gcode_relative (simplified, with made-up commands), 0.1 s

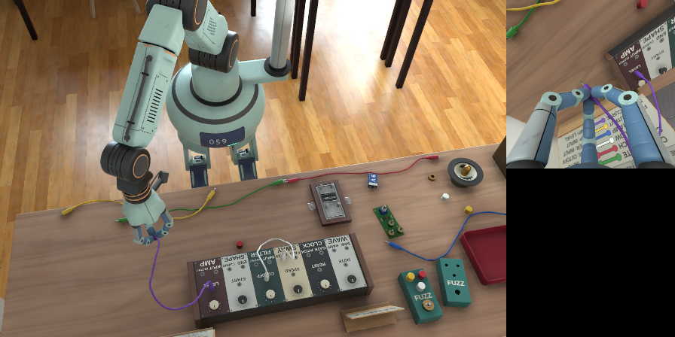R 476 -221 188, 14 6 -99, 89 42 15, 7, tips 0 -10 145, 11 3 145, -11 3 145. Base. Camera 1058 -99 1199, -58 12 -80, 18 98 1

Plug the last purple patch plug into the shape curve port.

G91 G1 X8.3 Y27.6 Z-0.3 A2.4 B-4.1 C0.0 S0.0
M100 (middle) 1.3 0.7 -0.5
